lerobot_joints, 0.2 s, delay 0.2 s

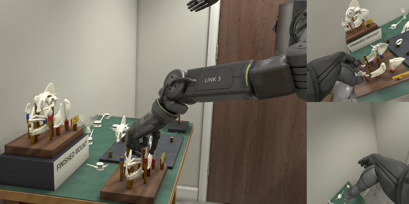R joints 42 132 -25 128 91 -37 119, 427 -404 497, 72 45 -53, 47 -88 -11, 81, tips 13 -10 103, 18 89 104, 3 90 105, -11 90 102, -24 88 86. L joints 43 78 -63 116 51 -46 62, 472 311 106, -4 -25 -97, -99 -15 7, 19, tips 12 -23 105, 20 -54 106, 5 -55 106, -9 -36 52, -18 -33 48. Torso joints 765. Base. Camera 306 1133 424, 17 -96 -22, -98 -19 3
{"right_j1.pos": 42.4, "right_j2.pos": 131.7, "right_j3.pos": -25.5, "right_j4.pos": 128.2, "right_j5.pos": 90.9, "right_j6.pos": -36.8, "right_j7.pos": 118.8, "right_grip.pos": 100, "right_thumb_x.pos": 12.5, "right_thumb_y.pos": -10.4, "right_thumb_z.pos": 103.3, "right_index_x.pos": 17.8, "right_index_y.pos": 89.0, "right_index_z.pos": 104.3, "right_middle_x.pos": 3.3, "right_middle_y.pos": 89.6, "right_middle_z.pos": 105.3, "right_ring_x.pos": -10.6, "right_ring_y.pos": 89.9, "right_ring_z.pos": 102.2, "right_little_x.pos": -23.6, "right_little_y.pos": 87.9, "right_little_z.pos": 85.8, "left_j1.pos": 42.7, "left_j2.pos": 77.7, "left_j3.pos": -63.2, "left_j4.pos": 116.1, "left_j5.pos": 51.5, "left_j6.pos": -46.4, "left_j7.pos": 62.4, "left_grip.pos": 23, "left_thumb_x.pos": 12.2, "left_thumb_y.pos": -23.3, "left_thumb_z.pos": 104.9, "left_index_x.pos": 19.9, "left_index_y.pos": -54.4, "left_index_z.pos": 105.6, "left_middle_x.pos": 5.0, "left_middle_y.pos": -54.8, "left_middle_z.pos": 105.9, "left_ring_x.pos": -8.6, "left_ring_y.pos": -35.8, "left_ring_z.pos": 51.8, "left_little_x.pos": -18.4, "left_little_y.pos": -33.0, "left_little_z.pos": 47.7, "t1.pos": 765.3, "forward.pos": 0.0, "left.pos": 0.0, "turn_left.pos": 0.0}

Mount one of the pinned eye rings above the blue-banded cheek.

{"right_j1.pos": 42.4, "right_j2.pos": 131.7, "right_j3.pos": -25.5, "right_j4.pos": 128.2, "right_j5.pos": 90.9, "right_j6.pos": -36.8, "right_j7.pos": 118.8, "right_grip.pos": 100, "right_thumb_x.pos": 12.5, "right_thumb_y.pos": -10.3, "right_thumb_z.pos": 103.3, "right_index_x.pos": 17.8, "right_index_y.pos": 89.0, "right_index_z.pos": 104.3, "right_middle_x.pos": 3.3, "right_middle_y.pos": 89.6, "right_middle_z.pos": 105.3, "right_ring_x.pos": -10.6, "right_ring_y.pos": 89.9, "right_ring_z.pos": 102.2, "right_little_x.pos": -23.6, "right_little_y.pos": 87.8, "right_little_z.pos": 85.8, "left_j1.pos": 43.2, "left_j2.pos": 78.0, "left_j3.pos": -62.8, "left_j4.pos": 116.8, "left_j5.pos": 52.2, "left_j6.pos": -47.2, "left_j7.pos": 62.3, "left_grip.pos": 24, "left_thumb_x.pos": 12.3, "left_thumb_y.pos": -23.6, "left_thumb_z.pos": 104.9, "left_index_x.pos": 19.9, "left_index_y.pos": -55.6, "left_index_z.pos": 105.8, "left_middle_x.pos": 5.0, "left_middle_y.pos": -55.0, "left_middle_z.pos": 104.9, "left_ring_x.pos": -8.6, "left_ring_y.pos": -34.7, "left_ring_z.pos": 54.5, "left_little_x.pos": -17.5, "left_little_y.pos": -33.3, "left_little_z.pos": 49.6, "t1.pos": 765.3, "forward.pos": 0.0, "left.pos": 0.0, "turn_left.pos": 0.0}
